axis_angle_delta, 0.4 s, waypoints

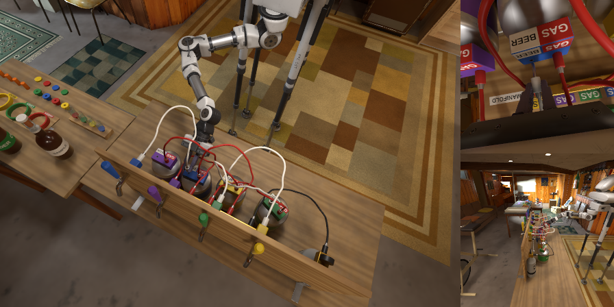R 909 -32 253, 84 -1 -55, 0 100 -2, 16. Base. Camera 1187 250 1085, -44 -17 -88, -45 89 5

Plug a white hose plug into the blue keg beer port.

position: 0.0 0.0 -1.3; rotation: 0.18 0.95 -0.24 0.1; gripper: 0.0
base: 0.0 0.0 0.0
